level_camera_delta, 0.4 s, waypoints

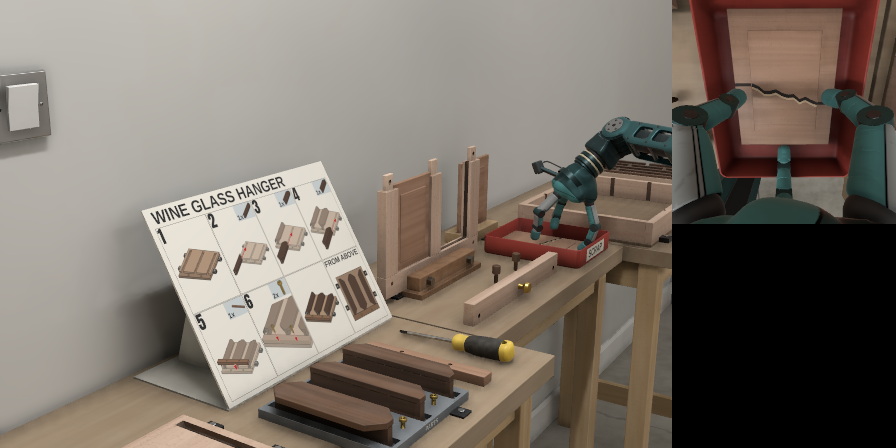R 470 532 1850, -23 96 17, 89 14 42, 98, tips 0 -57 153, 49 29 153, -50 29 152. Base. Camera 574, 0 26 96, 100 1 0

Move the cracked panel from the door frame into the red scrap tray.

R502500499500500500501t500500500i501500500m500500500 B500500500
